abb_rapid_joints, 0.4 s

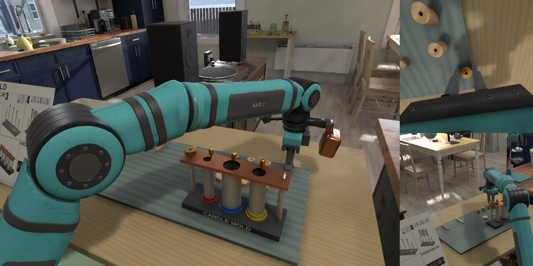R joints 35 31 68 0 80 59, 797 -518 29, 0 0 -100, 100 -7 0, 27. Camera 120 -495 489, 82 32 -48, 34 -94 -5
MoveAbsJ [35.1,31.3,68.1,0.0,80.2,58.7], vmax, fine, tool0;
g_MoveTo 26.6;

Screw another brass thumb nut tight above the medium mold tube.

MoveAbsJ [35.2,31.2,67.2,0.0,81.4,57.6], vmax, fine, tool0;
g_MoveTo 16.6;
